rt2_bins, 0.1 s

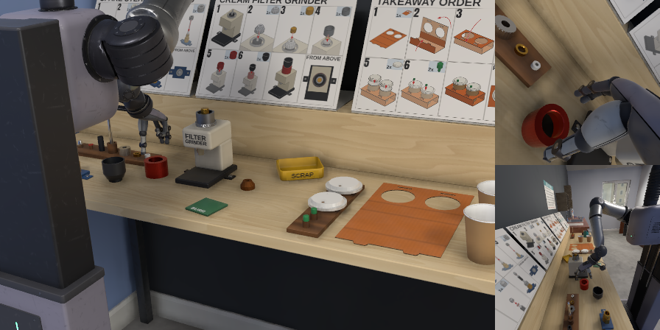R 423 111 81, 0 0 -100, 100 -1 0, 76, tips 13 -5 105, 20 84 106, 5 84 106, -8 34 55. Base. Camera -827 -889 603, 81 47 -35, 49 -87 -5

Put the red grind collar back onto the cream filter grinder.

0 128 128 121 128 128 128 42 128 133 129 128 126 128 128 126 128 128 128 128 128 128 128
